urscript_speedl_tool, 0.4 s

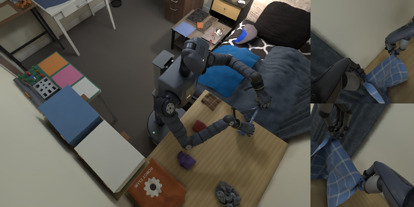R 622 1146 342, 42 91 -7, 87 -42 -26, 0, tips 13 45 123, 22 50 126, 5 50 125, -13 47 122, -28 49 110. L 707 1079 489, 16 95 -26, -49 30 82, 0, tips 18 -49 121, 21 -61 126, 5 -55 124, -12 -52 122, -28 -54 109. Base. Camera 1310, -3 90 44, 100 3 0

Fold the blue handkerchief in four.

speedl(in_tool([0.043, 0.024, -0.135, 0.06, -0.03, -0.05]), a=5) # right
rq_move(255) # right
set_thumb([0.000, 0.000, 0.000]) # right
set_index([0.000, 0.000, 0.000]) # right
set_middle([0.000, 0.000, 0.000]) # right
set_ring([0.000, 0.000, 0.000]) # right
set_little([0.000, 0.000, 0.000]) # right
speedl(in_tool([-0.062, 0.018, -0.063, 0.10, 0.01, 0.03]), a=5) # left
rq_move(255) # left
set_thumb([0.000, 0.000, 0.000]) # left
set_index([0.000, 0.000, 0.000]) # left
set_middle([0.000, 0.000, 0.000]) # left
set_ring([0.000, 0.002, 0.000]) # left
set_little([0.002, 0.002, 0.000]) # left
set_base([0.000, 0.000, 0.000])
